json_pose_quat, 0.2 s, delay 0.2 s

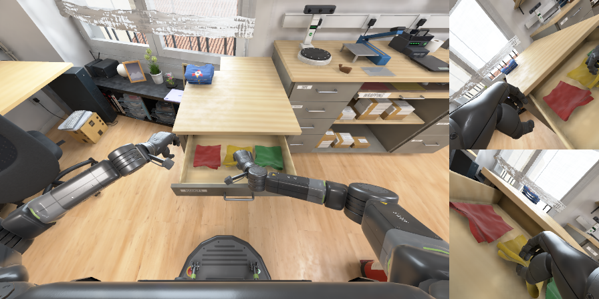R 513 -61 694, 36 9 -93, 90 23 37, 16, tips 15 31 124, 21 62 125, 4 63 126, -13 63 121, -28 64 109. L 485 208 836, 30 -8 -95, -92 24 -31, 36, tips 15 -21 124, 21 -72 126, 4 -72 125, -13 -72 122, -28 -75 109. Base. Head 0 49. Camera 105 1 1338, 60 0 -80, 0 -100 0
{"right": {"position": [0.513, -0.061, 0.694], "rotation": [0.115, 0.603, 0.775, 0.149], "gripper": 0.016, "thumb": [0.015, 0.031, 0.124], "index": [0.021, 0.062, 0.125], "middle": [0.004, 0.063, 0.126], "ring": [-0.013, 0.063, 0.121], "little": [-0.028, 0.064, 0.109]}, "left": {"position": [0.485, 0.208, 0.836], "rotation": [0.097, -0.603, 0.782, -0.124], "gripper": 0.036, "thumb": [0.015, -0.021, 0.124], "index": [0.021, -0.072, 0.126], "middle": [0.004, -0.072, 0.125], "ring": [-0.013, -0.072, 0.122], "little": [-0.028, -0.075, 0.109]}, "base": [0.000, 0.000, 0.000], "head": [0.001, 0.850]}

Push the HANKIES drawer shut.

{"right": {"position": [0.507, -0.060, 0.696], "rotation": [0.108, 0.604, 0.777, 0.137], "gripper": 0.031, "thumb": [0.015, 0.024, 0.124], "index": [0.021, 0.070, 0.125], "middle": [0.004, 0.070, 0.126], "ring": [-0.012, 0.071, 0.121], "little": [-0.028, 0.072, 0.109]}, "left": {"gripper": 0.035, "little": [-0.028, -0.074, 0.109]}}
